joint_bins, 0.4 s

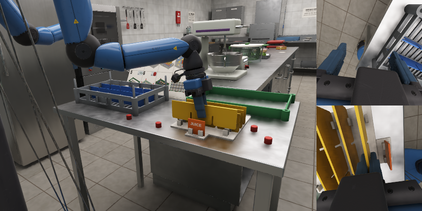R joints 55 -3 98 -9 -87 49, 261 -542 68, -5 -21 -98, -97 25 0, 8. L joints -2 28 76 0 -104 2, 600 199 171, 0 0 -100, 0 -100 0, 94. Torso joints 845. Base. Camera -433 -648 327, 89 34 -31, 34 -94 -5

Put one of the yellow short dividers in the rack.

109 123 178 125 82 129 0 128 128 127 128 128 128 255 128 128 128 128
